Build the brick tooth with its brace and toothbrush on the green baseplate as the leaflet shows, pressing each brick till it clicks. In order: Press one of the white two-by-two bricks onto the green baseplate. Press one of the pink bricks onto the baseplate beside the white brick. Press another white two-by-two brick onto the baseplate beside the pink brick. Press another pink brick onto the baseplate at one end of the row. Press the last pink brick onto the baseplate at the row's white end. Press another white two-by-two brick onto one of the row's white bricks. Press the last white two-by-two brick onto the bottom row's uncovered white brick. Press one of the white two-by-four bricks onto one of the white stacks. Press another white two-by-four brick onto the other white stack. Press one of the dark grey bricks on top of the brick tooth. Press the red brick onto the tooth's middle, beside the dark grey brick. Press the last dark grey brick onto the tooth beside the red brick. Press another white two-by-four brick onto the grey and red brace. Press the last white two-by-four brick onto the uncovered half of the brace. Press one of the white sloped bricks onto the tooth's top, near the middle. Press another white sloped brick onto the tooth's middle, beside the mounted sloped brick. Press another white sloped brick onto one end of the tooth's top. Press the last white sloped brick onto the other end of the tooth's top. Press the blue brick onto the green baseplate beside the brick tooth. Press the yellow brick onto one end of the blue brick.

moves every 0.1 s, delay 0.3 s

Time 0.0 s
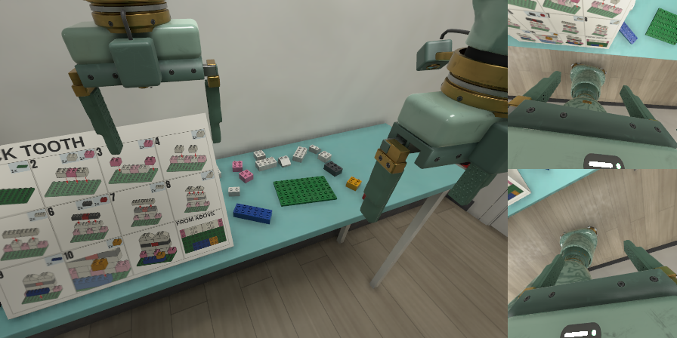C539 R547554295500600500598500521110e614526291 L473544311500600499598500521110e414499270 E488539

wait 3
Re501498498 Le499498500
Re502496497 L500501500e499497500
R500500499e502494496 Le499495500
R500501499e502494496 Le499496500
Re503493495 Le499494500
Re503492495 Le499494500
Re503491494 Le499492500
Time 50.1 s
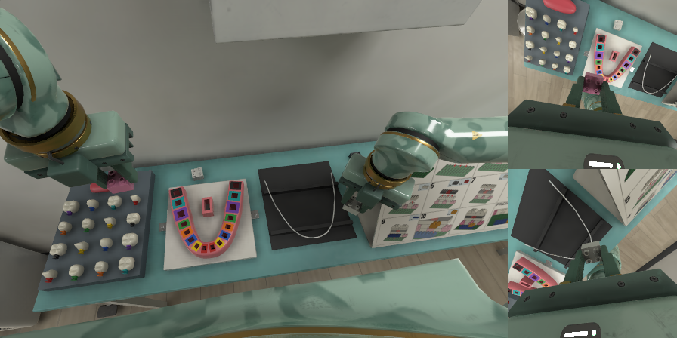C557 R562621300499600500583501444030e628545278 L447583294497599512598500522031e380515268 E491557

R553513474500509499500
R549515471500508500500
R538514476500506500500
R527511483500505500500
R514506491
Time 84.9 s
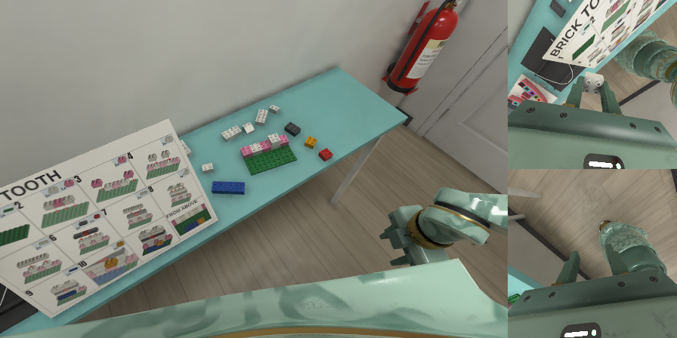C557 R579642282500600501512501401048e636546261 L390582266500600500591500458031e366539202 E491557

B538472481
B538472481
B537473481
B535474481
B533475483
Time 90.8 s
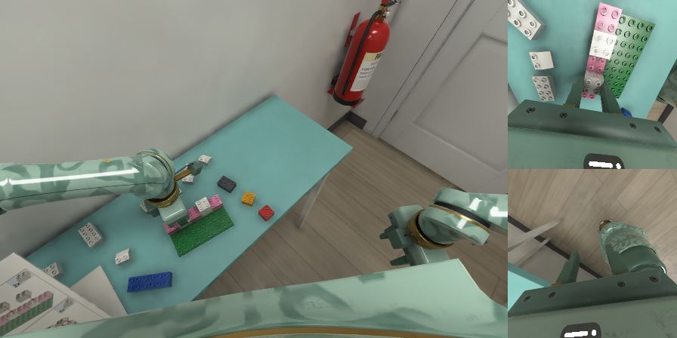C557 R579642282500600501512501401048e635546260 L453647303500600500552500415031e391567276 E491557

L500508500
L500505500
L500502500
L500501500
hold
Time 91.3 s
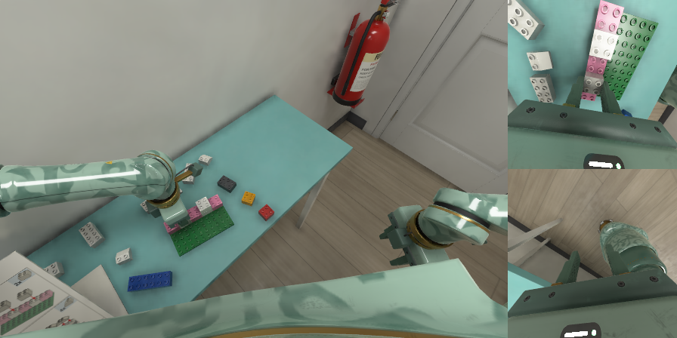C557 R579642282500600501512501401048e635546261 L453649304501600500552500415031e391567276 E491557

hold
L500501500500500500518
hold
hold
hold
L500492499
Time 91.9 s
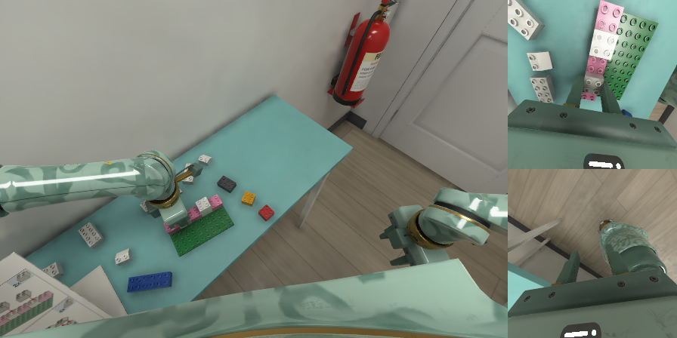C557 R579642282500600501512501401048e635546260 L453649304501600500552500415049e391567276 E491557

L500481499
L491475505500497500500
L477478514500493500500
L465487521500489500500
L460497523499488500500
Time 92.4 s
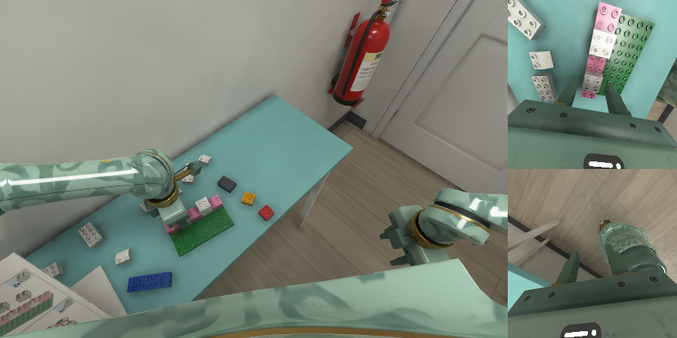C557 R579642282500600501512501401048e635546260 L453645303501600500552500415049e390565276 E491557

L462506522499488500500
L467514519500490501500
L475518514500492501500
L485516508501495500500
L492511504
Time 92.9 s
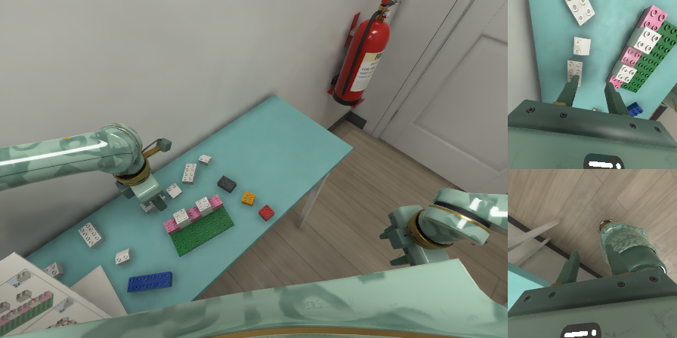C557 R579642282500600501512501401048e635546260 L435641314501600499568499426049e383560271 E491557

hold
hold
hold
hold
L501508499
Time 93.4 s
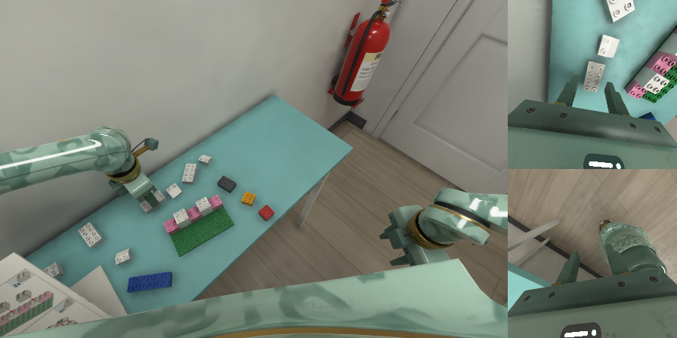C557 R579642282500600501512501401048e635546260 L429647318500600500572500430049e383563270 E491557

L501515499500501500500
L501517499
L501514500
L501510499
L500506500
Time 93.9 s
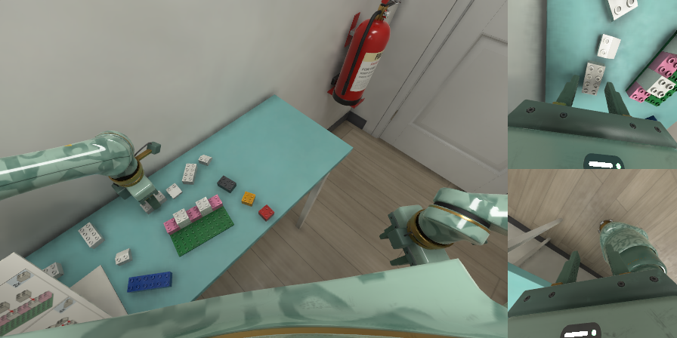C557 R579642282500600501512501401048e635546260 L429651317500600500571500430049e384564270 E491557

hold
hold
hold
L500499499500500500460
L500500499500500500460
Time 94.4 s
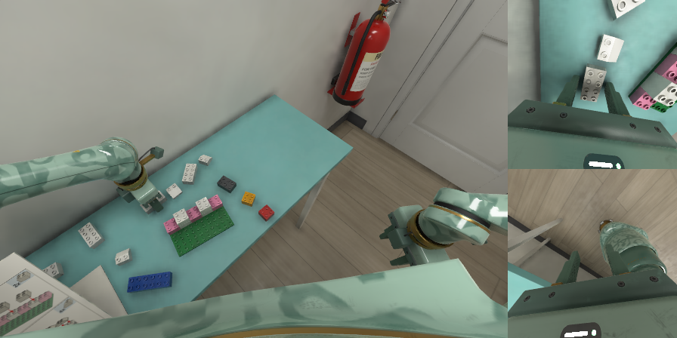C557 R579642282500600501512501401048e635546260 L429655317500600500571500430049e385567270 E491557

L500500500500500500460
hold
L501492499
L503477498500501500500
L512466493500504500500
L525463485500508501500
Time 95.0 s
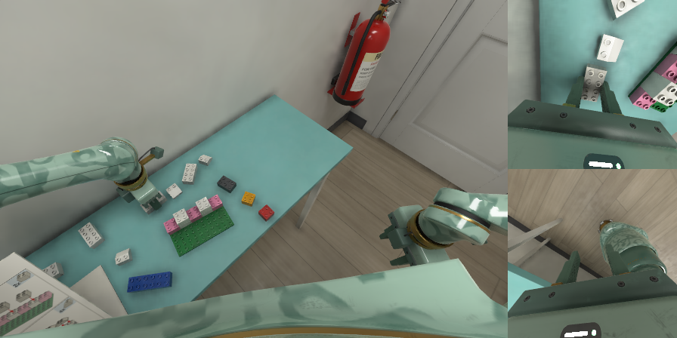C557 R579642282500600501512501401048e635546260 L429655317500600500571500430031e385567270 E491557

L535469479499510501500e503485511
L539480477499511500500
L536492478499511500500
L531501481500510500500
L523505487500507500500
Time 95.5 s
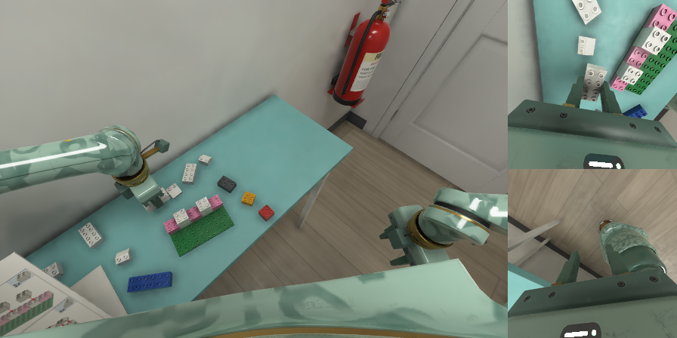C557 R579642282500600501512501401048e635546260 L438640312500600501564501423031e384560272 E491557

L514507492500504499500
L506506496
L502503498
hold
hold
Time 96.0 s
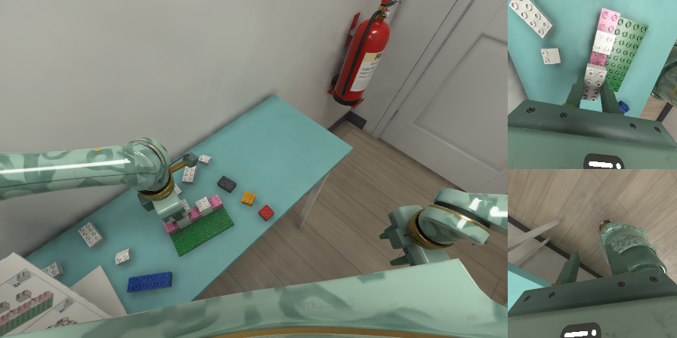C557 R579642282500600501512501401048e635546260 L452640304500600500552500415031e389562276 E491557

L500502500
L500505501
L500505501
L500505500
L499508499
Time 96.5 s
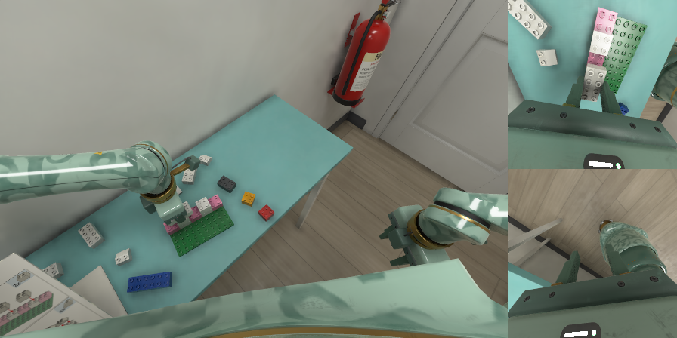C557 R579642282500600501512501401048e635546260 L453642303501600500552500415031e390563276 E491557

L499512499
L499511499
L499509499
L499505499
L499502499
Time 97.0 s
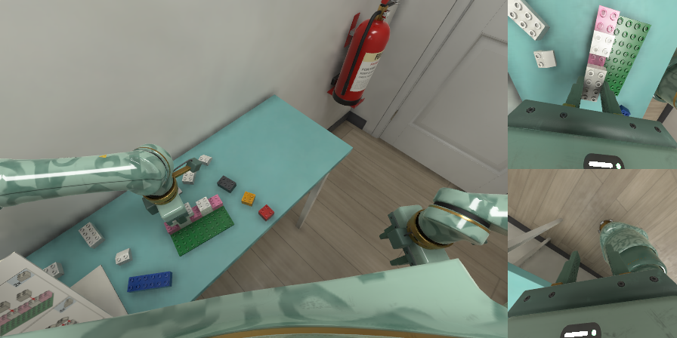C557 R579642282500600501512501401048e635546261 L453644304501600500552500415031e390565277 E491557

L499501499
hold
hold
L500501500500500500518
hold
hold
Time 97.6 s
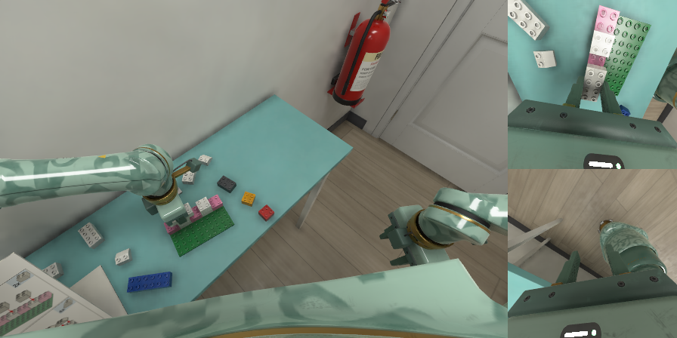C557 R579642282500600501512501401048e635546260 L453644304501600500552500415031e390564276 E491557

hold
L500492499
L500480499
L499474510500493500500
L499478527500480500500
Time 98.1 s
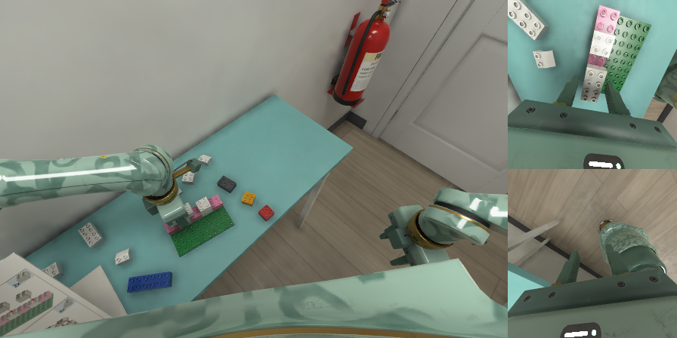C557 R579642282500600501512501401048e635546260 L453643303501600500552500415049e390564276 E491557

L498486541500470500500
L498494546499466500500
L498504546500466500500
L498513546500466500500
L498521543500468500500
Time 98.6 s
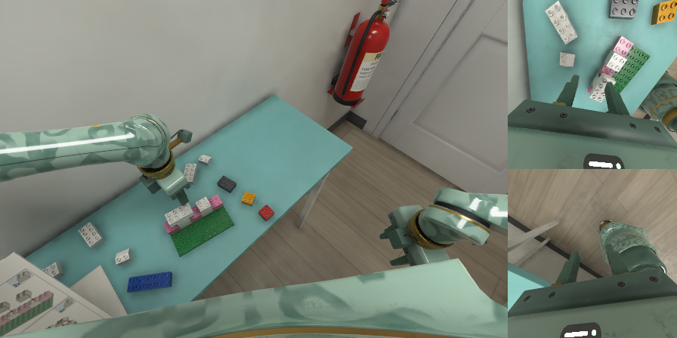C557 R579642282500600501512501401048e635546260 L452635318500600500579500439049e393558281 E491557

L498523538501472500500
L499521529501478500500
L499518518501486500500
L499512508501493500500
hold
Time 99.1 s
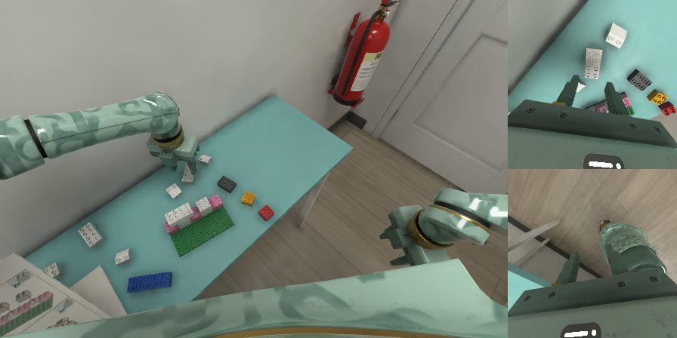C557 R579642282500600501512501401048e635546260 L451644339500600499599500488049e407563288 E491557

L500501501
L500500500
hold
L500504499
L501511499500501500500
L501516500500502500500
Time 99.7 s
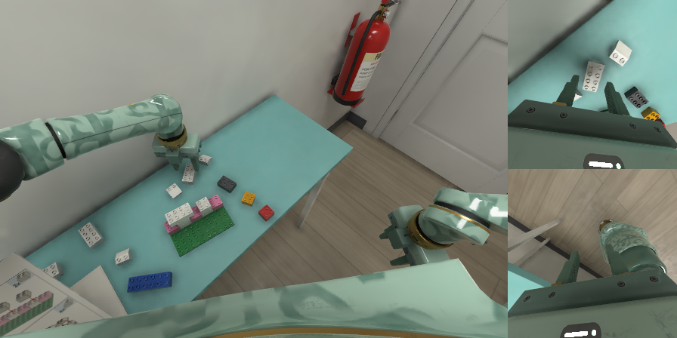C557 R579642282500600501512501401048e635546260 L451647341500600499600500495049e409565289 E491557

L501517500
L500513500
L500508499
L500503499501500500460
L500501500501500500460
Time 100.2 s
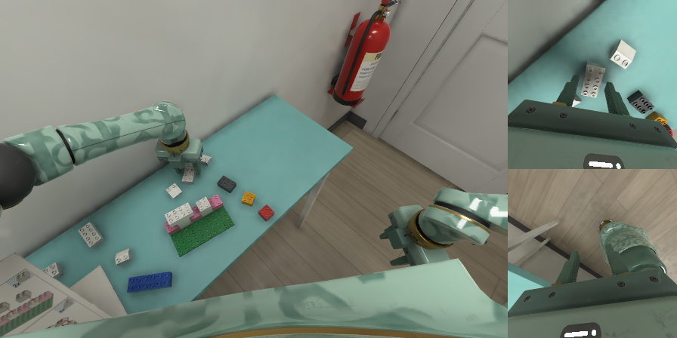C557 R579642282500600501512501401048e635546260 L451653341500600499600500493049e412569288 E491557

L500500500500500500460
L500500500500500500490
L501492498500501500490
L502479494500505500490
L507466486500514500500
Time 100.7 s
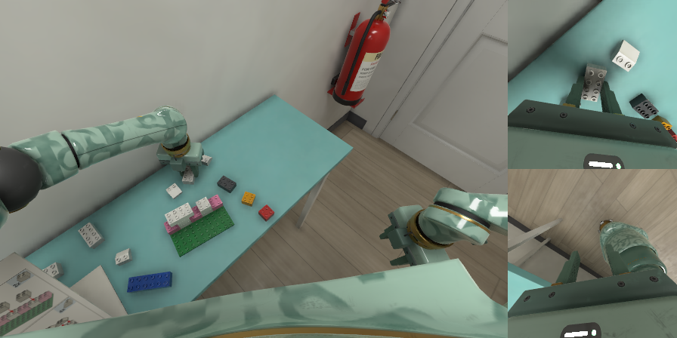C557 R579642282500600501512501401048e635546260 L451655341500600500600500493031e413570288 E491557

L515461473500525500500e479477499
L520462464499533500500
L521466460499537501500
L519477462499535501500
L517490466499531500500
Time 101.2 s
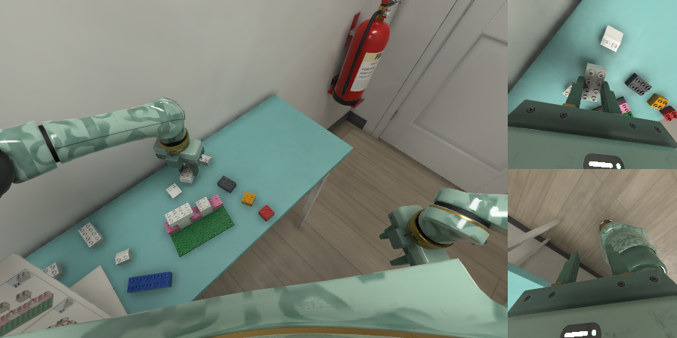C557 R579642282500600501512501401048e635546260 L456642333500600501595500467031e404561287 E491557

L515500470498527500500
L513505476499522501500
L509506483500516500500
L506507489500510500500
L502506494
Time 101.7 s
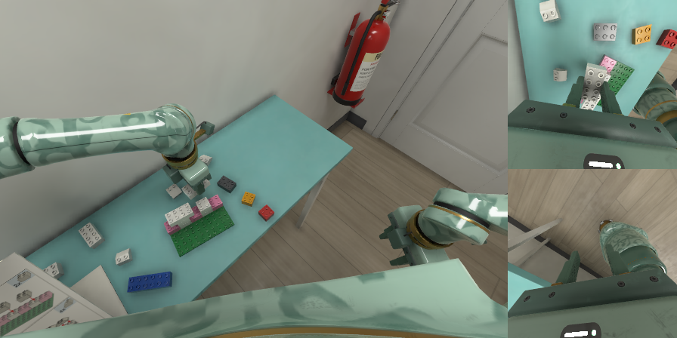C557 R579642282500600501512501401048e635546261 L464634317500600500566500425031e401559287 E491557

hold
hold
L500500500500501500500
hold
hold
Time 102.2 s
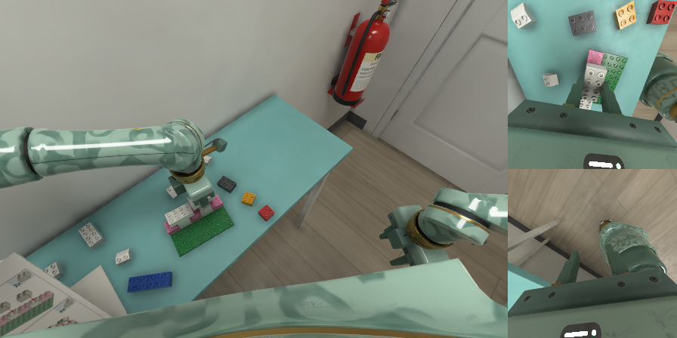C557 R579642282500600501512501401048e635546260 L467637312500600500553500415031e402562286 E491557

hold
L499502500
L498505500
L498509500
L499511500
L500510499
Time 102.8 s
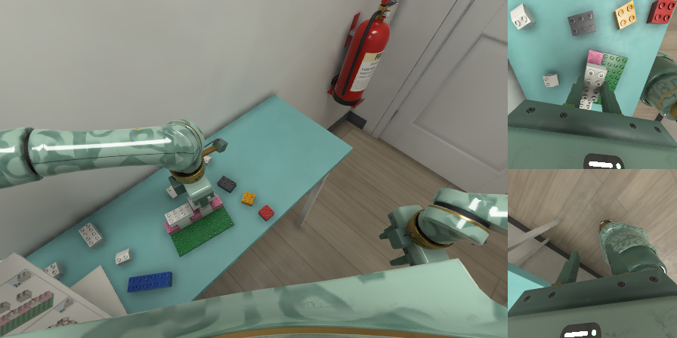C557 R579642282500600501512501401048e635546260 L467638312500600500552500414031e402562286 E491557

L499508499
L499505500
L500504500
L500508500
L500512499
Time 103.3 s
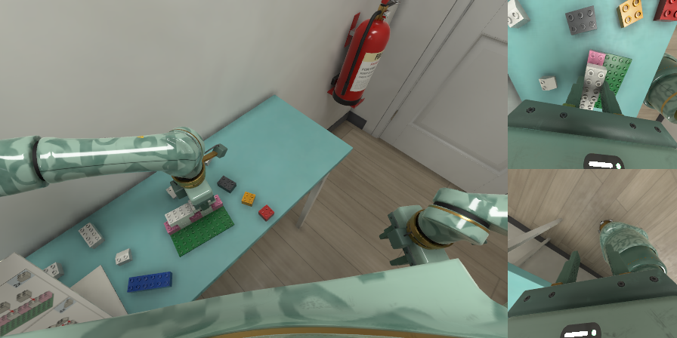C557 R579642282500600501512501401048e635546260 L466642312500600500552500414031e403565285 E491557

L500511499
L500508499
L500505499
L500501499
hold
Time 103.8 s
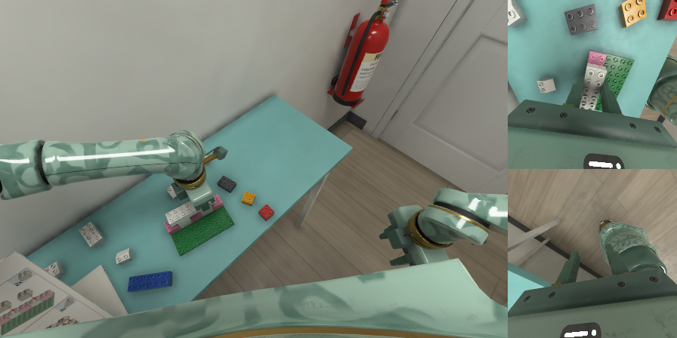C557 R579642282500600501512501401048e635546261 L466644313500600500552500414031e403566286 E491557

hold
hold
L500501499500500500518
hold
hold
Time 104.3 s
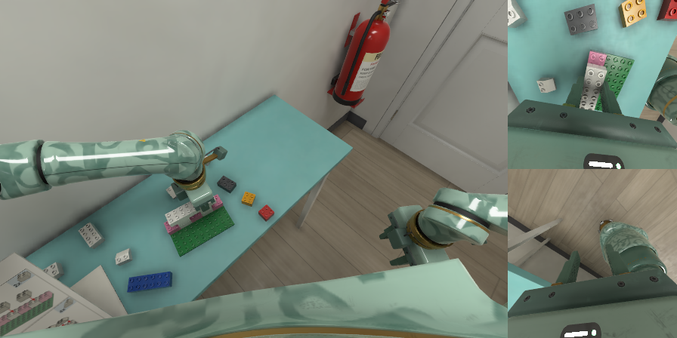C557 R579642282500600501512501401048e635546261 L466644312500600500552500414031e403566285 E491557

L500499500
L500497500
L500486500
L501475501500502500500
L506475508500514500500
L511483516499527500500
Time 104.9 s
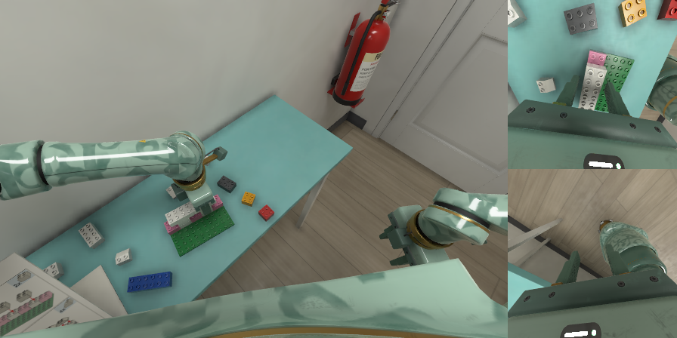C557 R579642282500600501512501401048e635546260 L466644312500600500552500414049e403565285 E491557

L514491520499533501500
L515496521500534500500
L515499521500535500500
L515500521500535500500
L515502520500534500500
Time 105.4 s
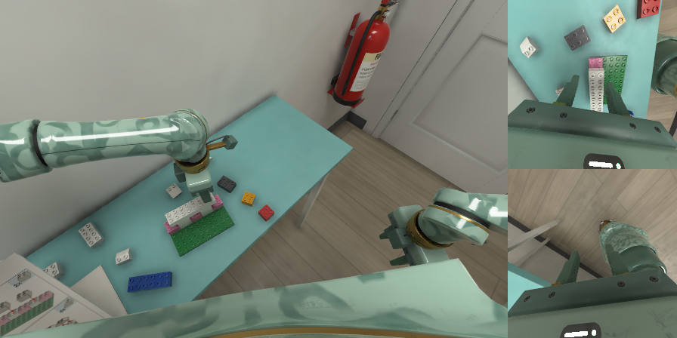C557 R579642282500600501512501401048e635546260 L471635318500600499517500401049e408561290 E491557

L514506519501533500500
L510518515501526500500
L507530511501518500500
L504530506500511500500
L502521503501506500500
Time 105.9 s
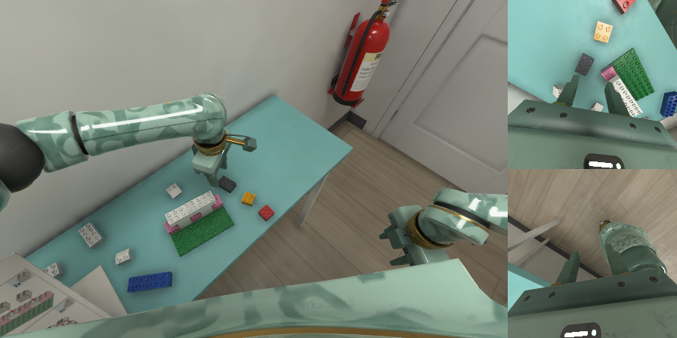C557 R579642282500600501512501401048e635546260 L478637329500600499457499410049e420565292 E491557

L501510501
hold
hold
L499507500500500500500
L499515501
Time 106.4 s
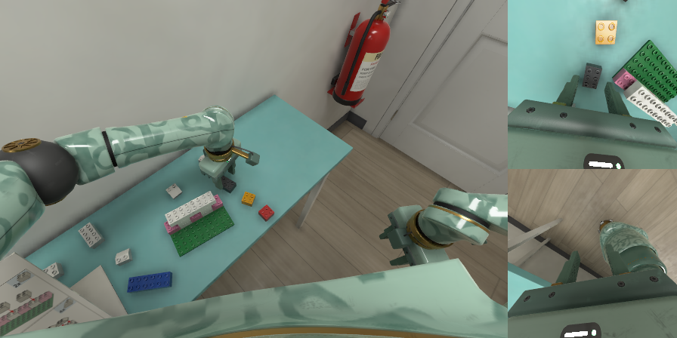C557 R579642282500600501512501401048e635546260 L480647332500600500444500417049e424571291 E491557

L500518501
L500515500
L500510499
L500505500500500500460
L500501500500500500460
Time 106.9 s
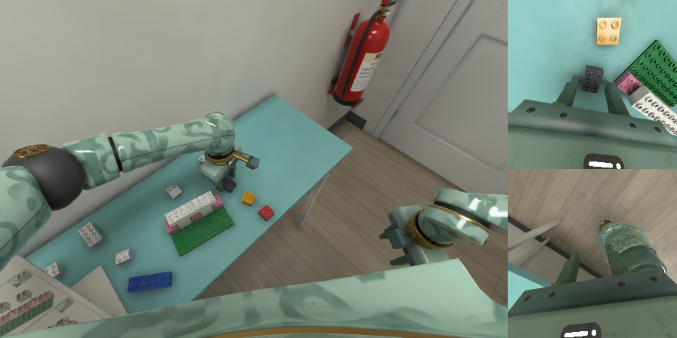C557 R579642282500600501512501401048e635546260 L480653332500600500444500417049e427574290 E491557

L500500500500500500469
hold
L500498500
L499485498500497500500
L497470496500493500500
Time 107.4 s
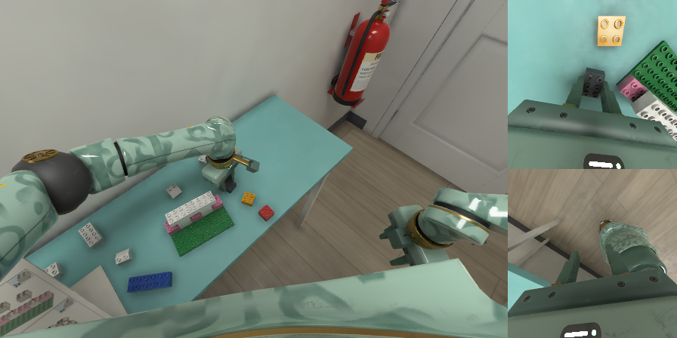C557 R579642282500600501512501401048e635546260 L480655332500600500444499417031e427575290 E491557

L494454491500485500500
L491449486500476500500
L488461481500469500500
L487480479499465500500
L487493478499464500500
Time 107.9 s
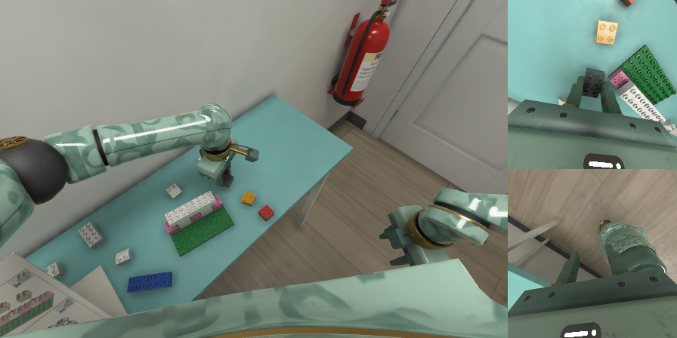C557 R579642282500600501512501401048e635546260 L478639329500600501463501407031e418566292 E491557

L487498478499464500500e481491496
L488501480499467500500
L489503483499471500500
L491503486500477500500
L493505489500482500500
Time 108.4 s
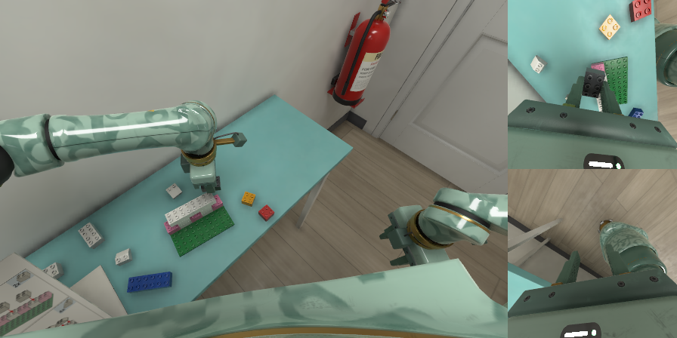C557 R579642282500600501512501401048e635546260 L472633318500600500524500403031e407560290 E491557

L496505493500488500500
L497505495499492500500
L499503498
hold
L500500499
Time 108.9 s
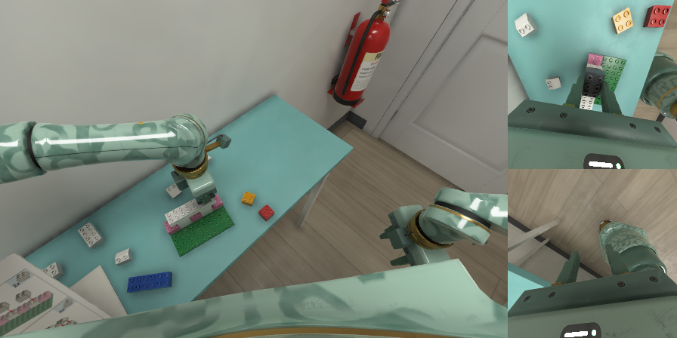C557 R579642282500600501512501401048e635546260 L469635313500600500551500414031e404561288 E491557

hold
hold
L500502500
L499504501
L499505500
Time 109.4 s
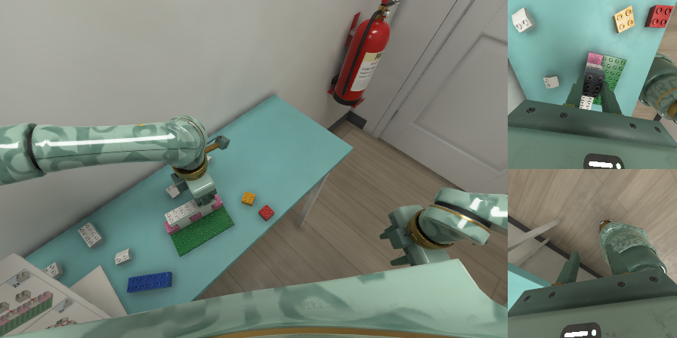C557 R579642282500600501512501401048e635546260 L468636313500600499552500415031e404561288 E491557

L500505500
L500509500
L500512499
L500513499
L499510499
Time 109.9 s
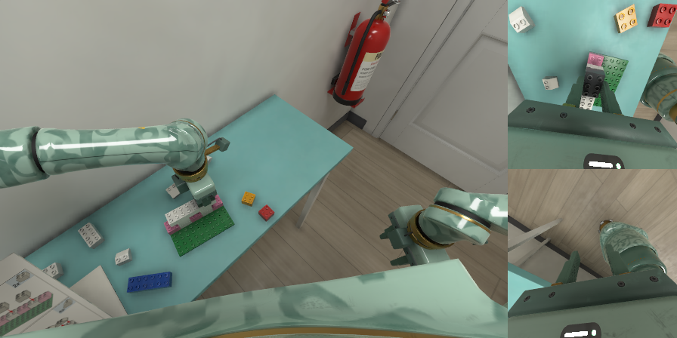C557 R579642282500600501512501401048e635546260 L468638313500600499552500415031e404562287 E491557

L499506499
L499502499
L500501499
hold
hold
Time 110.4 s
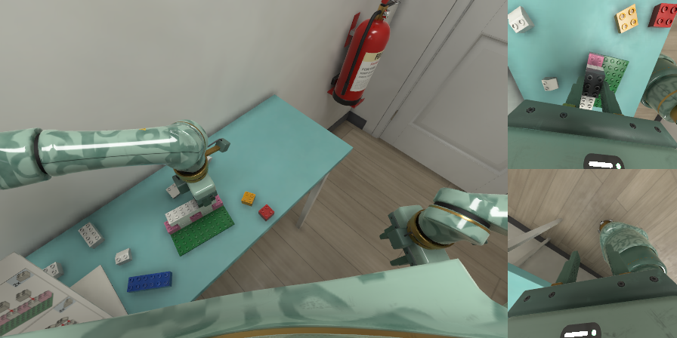C557 R579642282500600501512501401048e635546260 L468639313500600499552500415031e404563287 E491557

hold
L500501499500500500518
hold
hold
hold
L500492500
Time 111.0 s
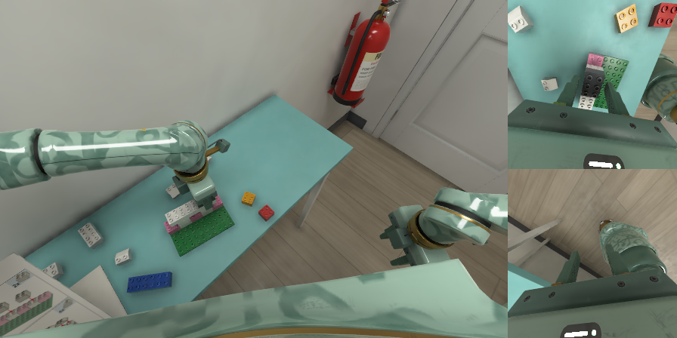C557 R579642282500600501512501401048e635546260 L468639313500600499552500415049e404563287 E491557

L501479500
L512473499500498500500
L532479497500496500500
L547492496500494500500
L551505496500494500500
L550515495500494500500
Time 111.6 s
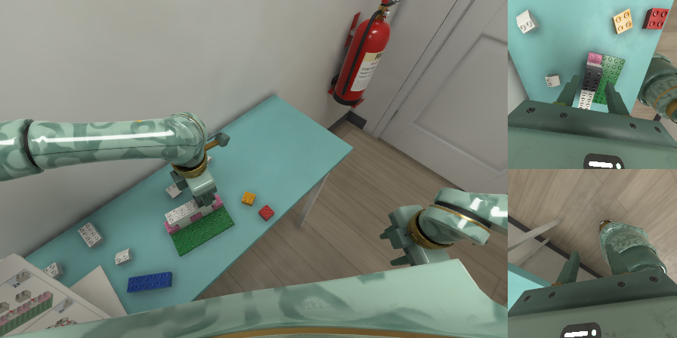C557 R579642282500600501512501401048e635546260 L470632313500600500553500415049e404559289 E491557

L548521495500494499500
L545525496500494499500
L539527496501495500500
L531525497501496500500
L520520497
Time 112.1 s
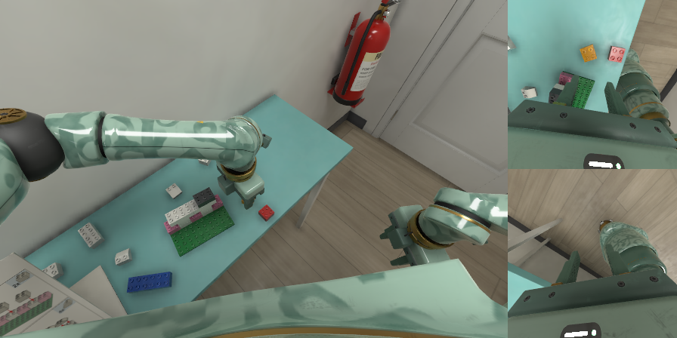C557 R579642282500600501512501401048e635546260 L497637311500600499563499422049e431564295 E491557

L509512499
L503505500
hold
hold
hold
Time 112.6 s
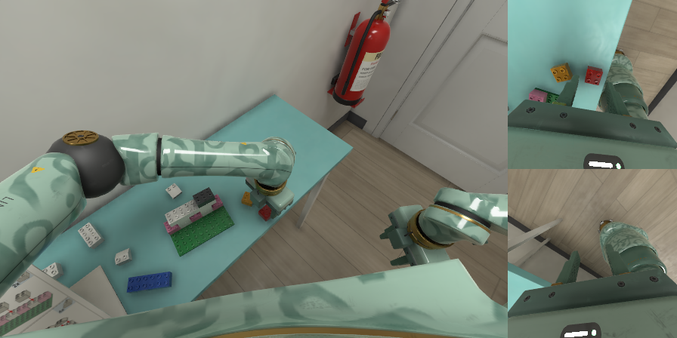C557 R579642282500600501512501401048e635546260 L509647310499600499566500425049e442570294 E491557

L499508498
L499515497
L500518498500501500500
L500515499
L500510499
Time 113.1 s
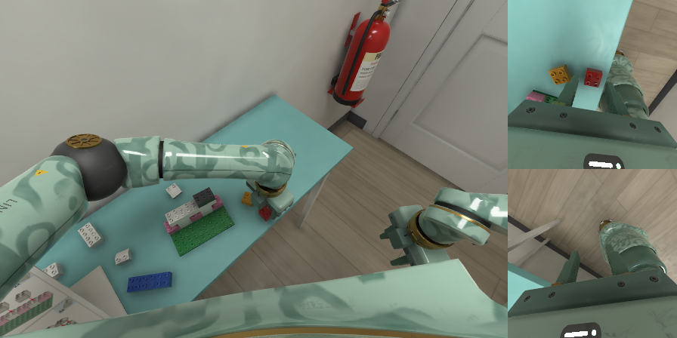C557 R579642282500600501512501401048e635546260 L509650309500600500566500425049e442572293 E491557

L499505500
L500502500
hold
hold
L500500500500500500460
